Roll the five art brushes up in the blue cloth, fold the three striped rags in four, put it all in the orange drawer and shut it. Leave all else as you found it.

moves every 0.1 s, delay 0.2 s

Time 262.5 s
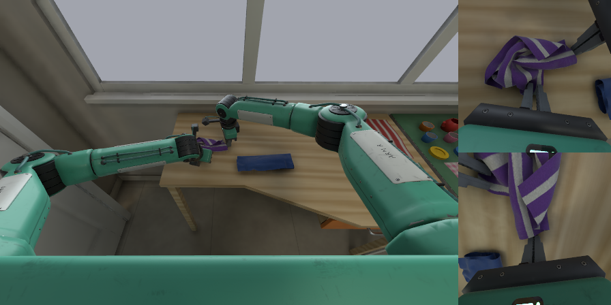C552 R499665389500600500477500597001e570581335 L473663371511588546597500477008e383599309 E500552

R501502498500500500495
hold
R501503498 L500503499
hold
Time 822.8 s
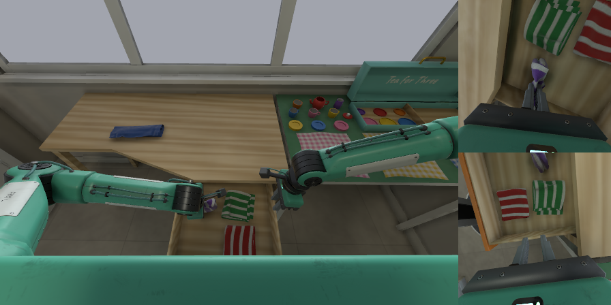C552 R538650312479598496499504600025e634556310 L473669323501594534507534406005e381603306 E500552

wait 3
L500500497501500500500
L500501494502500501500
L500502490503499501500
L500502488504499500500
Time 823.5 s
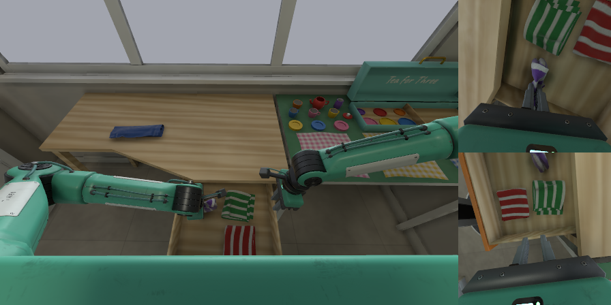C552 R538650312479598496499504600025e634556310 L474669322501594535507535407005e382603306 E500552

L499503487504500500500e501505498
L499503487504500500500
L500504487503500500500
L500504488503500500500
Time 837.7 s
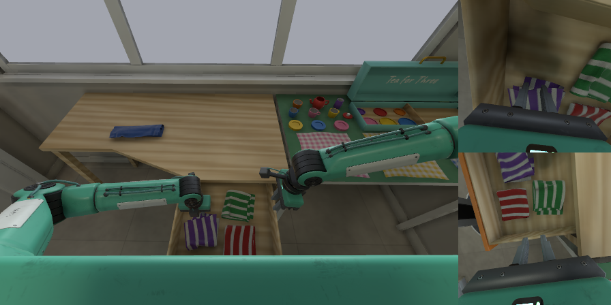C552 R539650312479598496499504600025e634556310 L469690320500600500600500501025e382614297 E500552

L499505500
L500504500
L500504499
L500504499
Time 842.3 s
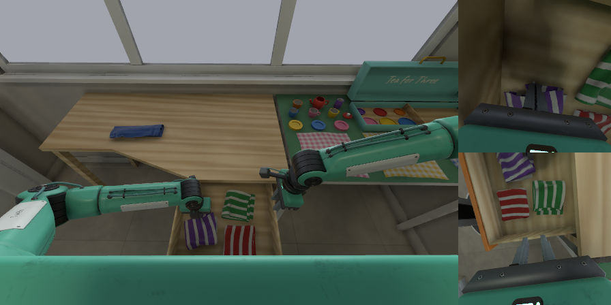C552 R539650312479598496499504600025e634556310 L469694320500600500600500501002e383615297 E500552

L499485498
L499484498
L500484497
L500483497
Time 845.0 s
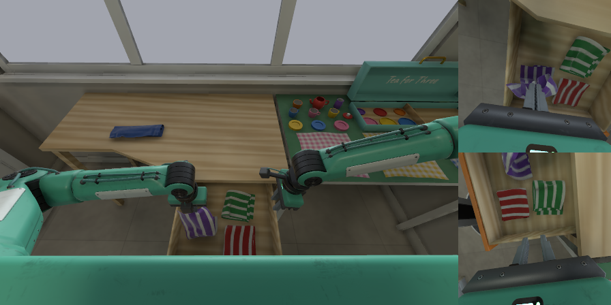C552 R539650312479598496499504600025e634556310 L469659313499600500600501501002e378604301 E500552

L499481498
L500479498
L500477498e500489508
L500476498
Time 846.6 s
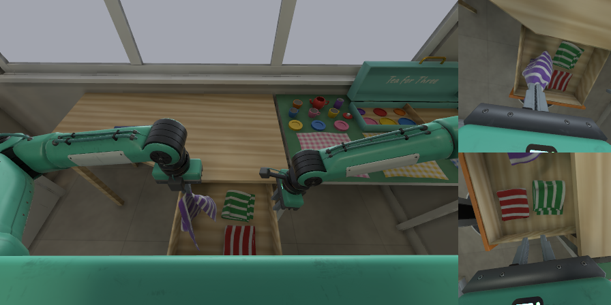C552 R539649312479598496499504600025e634556310 L470620315500600500600500501002e379581314 E500552

L501471512
L501471513e501475506
L501472513e500470505
L502473513e502474505
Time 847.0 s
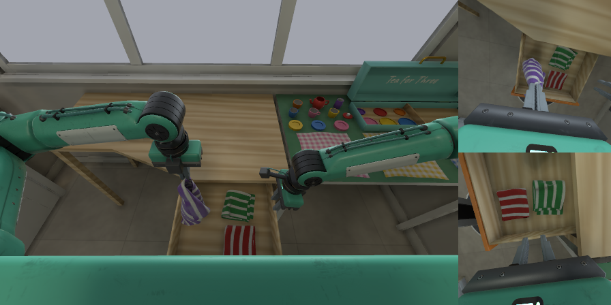C552 R538650312479598496499504600025e634556310 L470609320500600500600500501002e379570317 E500552

L501475513
L501477512
L501479511e503480503
L501481510e501475501
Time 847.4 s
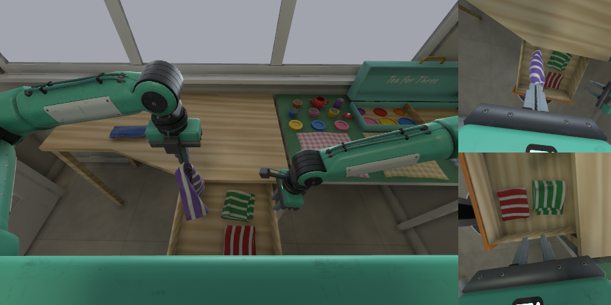C552 R538649312479598496499504600025e634556310 L471598326500600500600500501002e380561319 E500552

L501484509e502481501
L501487507e501490501
L500491504
L500494502
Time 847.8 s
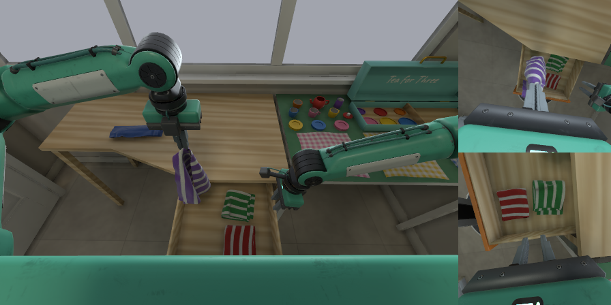C552 R538650312479598496499503600025e634556310 L471592330500600500600500501002e381554320 E500552

L500496501
hold
hold
hold
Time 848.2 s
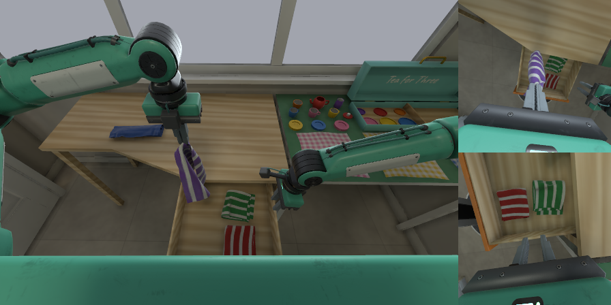C552 R538649312479598496499504600025e634556310 L471589332500600500600500501002e381552320 E500552

hold
hold
hold
hold
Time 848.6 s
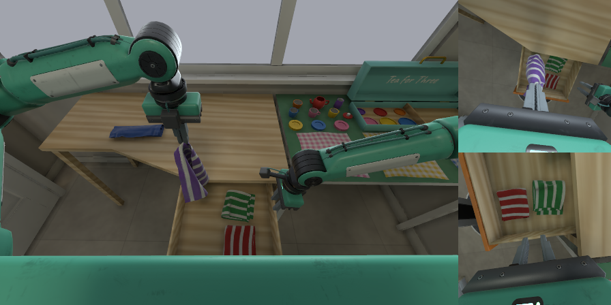C552 R538649312479598496499504600025e634556310 L471589332500600500600500501002e381552320 E500552

hold
hold
hold
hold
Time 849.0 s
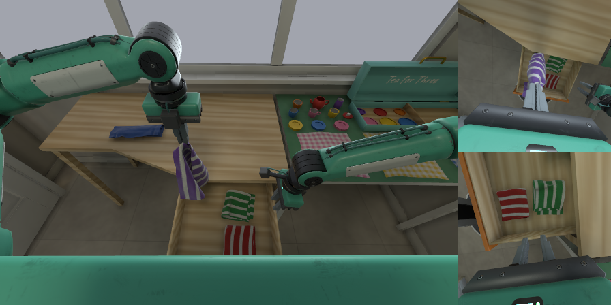C552 R539649312479598496499504600025e634556310 L471589331500600500600500501002e381552320 E500552

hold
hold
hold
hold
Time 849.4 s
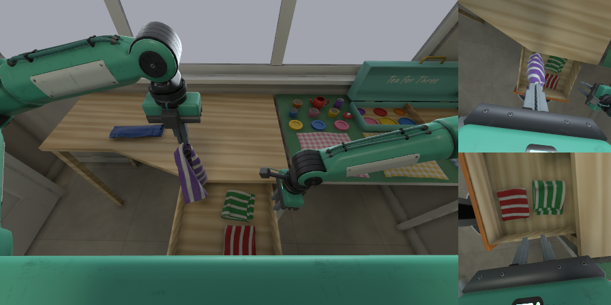C552 R538649312479598496499504600025e634556310 L471589331500600500600500501002e381552320 E500552

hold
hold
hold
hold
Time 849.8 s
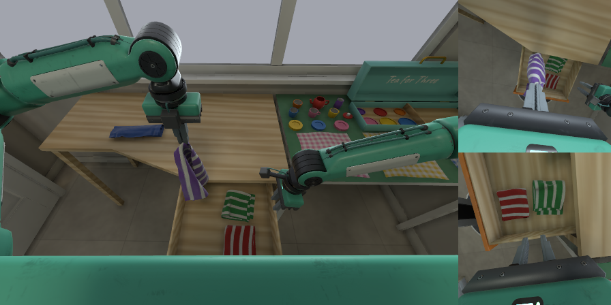C552 R538649312479598496499504600025e634556310 L471589331500600500600500501002e381552320 E500552

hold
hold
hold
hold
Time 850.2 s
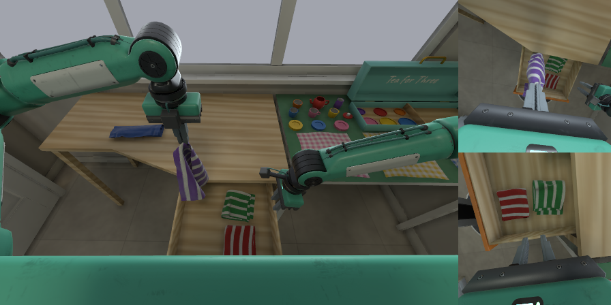C552 R538649312479598496499504600025e634556310 L471589331500600500600500501002e381552320 E500552

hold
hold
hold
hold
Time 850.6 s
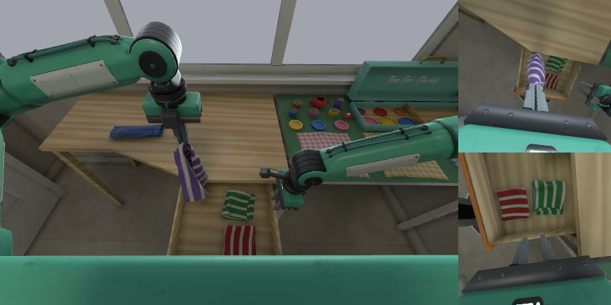C552 R538649312479598496499504600025e634556310 L471589331500600500600500501002e381552320 E500552

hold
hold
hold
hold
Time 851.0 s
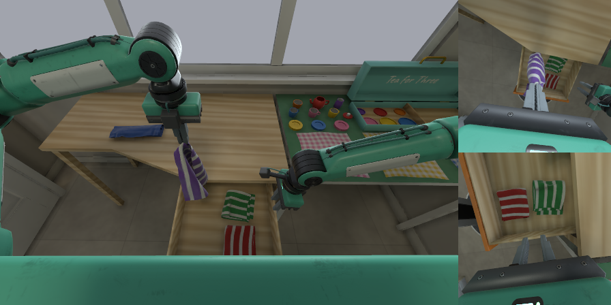C552 R538649312479598496499504600025e634556310 L471589331500600500600500501002e381552320 E500552

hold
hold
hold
R499499500500500501500 L499499499500503500500
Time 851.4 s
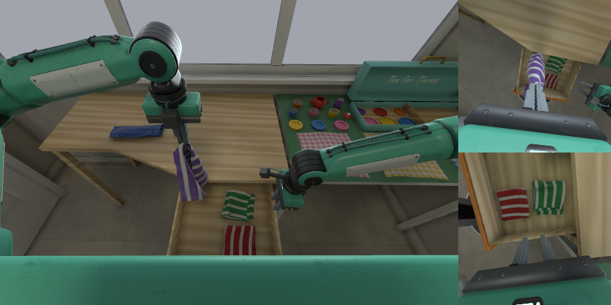C552 R538649312479598496499504600025e634556310 L471589331500600500600500501002e381552320 E500552

R498498501500500502503 L499499499500507500500
R497497502500500502500 L499499499500510500500
R496497503501500503500 L499499499500512500500
R496497504501500503500 L498499499500513500500
R496496504500500504500 L498499499500515500500
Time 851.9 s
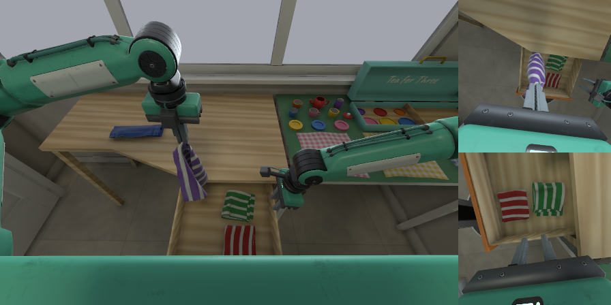C552 R537649313476597497499503600028e634556309 L471589332500600500599500488002e381553320 E500552

R495496505500500504500 L498498499500517500500
R494496505501500504503 L498498499500518500500
R493496505501500505500 L498498499500518500500
R493495505501500505500 L498499499500519500500
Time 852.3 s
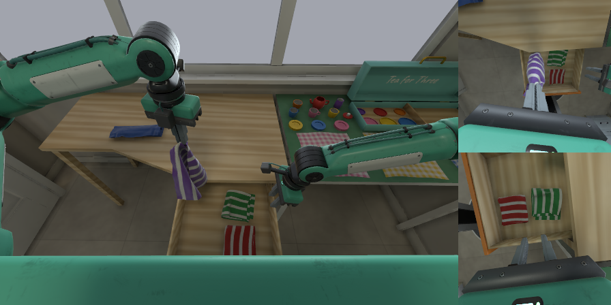C552 R536648315471596497499503600028e635556308 L470589332500600500595500468002e381554319 E500552

R494495506501500505500 L498499499500519500500e498493498
R493495506500500506500 L498498499500518500500e498485497
R493495506500500506500 L498498499500518500500
R493495506501500506503 L498499499500517500500
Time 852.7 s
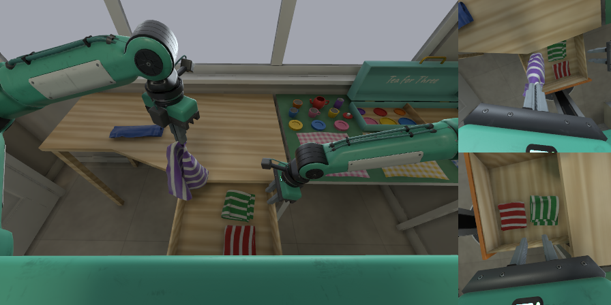C552 R533646318465593498499502600031e637557307 L470589332500600500583500444002e380551318 E500552

R492495507501500506500 L498499499500516500500
R492495507501501506500 L498498499500515500500
R491495507501501506500 L499498499500515500500
R492495507500500506500 L499499498501515500500
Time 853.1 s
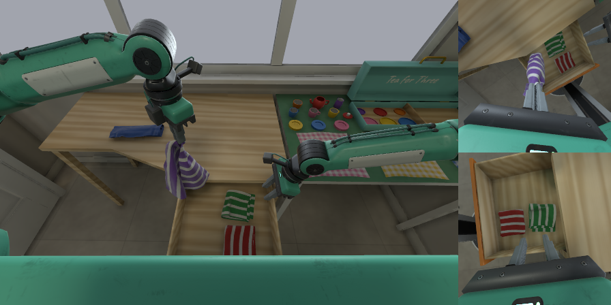C552 R530644321456590498499501600034e638557306 L469589332500600500567500425002e379551318 E500552

R492495507500500506500 L499499498501516500500e498499499
R492495507501500506504 L498499498500516500500
R491495507501500505500 L498498499500515500500
R491495507500500505500e498500503 L498499499500515500500
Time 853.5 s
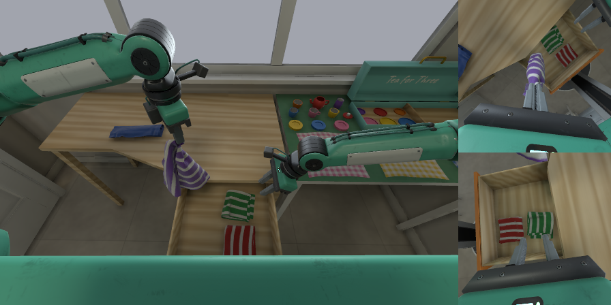C552 R527642324449586499500501600035e638559305 L469588331500600500548500413002e379551318 E500552

R491495506500500505500e497501503 L498499498500515500500
R492495506501500506500e497501502 L498499498500516500500
R492496505501500505500e498502502 L499498498500516500500
R492496505500500505503 L499499498500515500500
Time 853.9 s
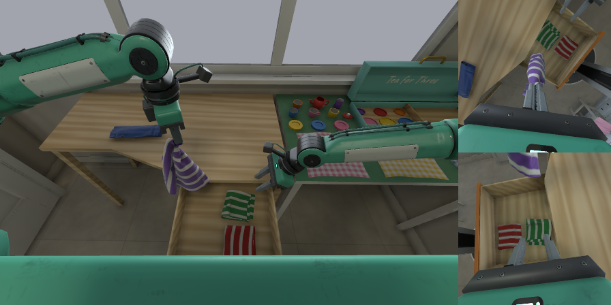C552 R523641327443582499500500600038e637559306 L468589331500600500528500404002e378552317 E500552

R492496506500500505500 L499499498500515500500
R492496506500500505500 L498499498500516500500
R491496506500500504500 L498498498500516500500
R490496506500500504500 L498499498500515500500e498495498
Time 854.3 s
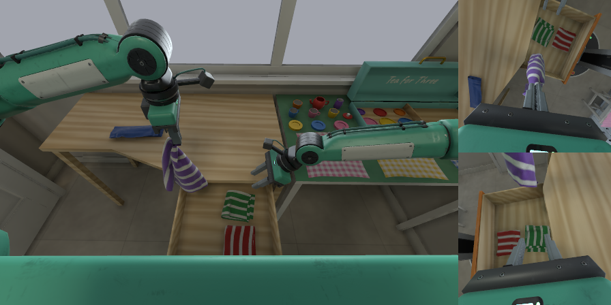C552 R520639331436577500500500600041e637561306 L467588331500600500503500400002e378553317 E500552

R490496506500500505500 L498499498500515500500
R490496506500500505500 L498499498500516500500
R489495507501500505500 L499498498500516500500
R488496507501500505503 L499499499500516500500
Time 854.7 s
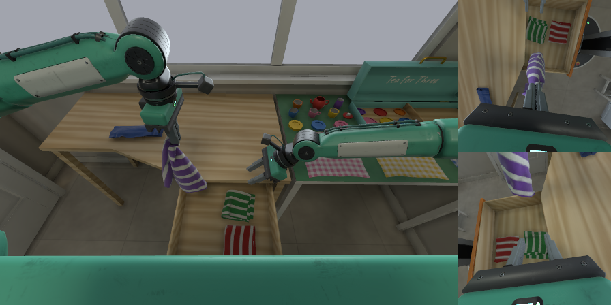C552 R516637334431573499499501600041e636563308 L467588330500600500480500402002e377552317 E500552

R488496507500500505500 L498499499500516500500
R488496506500500505500 L498499498500516500500
R488496507500500505500e496507504 L498499498501516500500
R489496507500500505500e494506505 L499499498501515500500
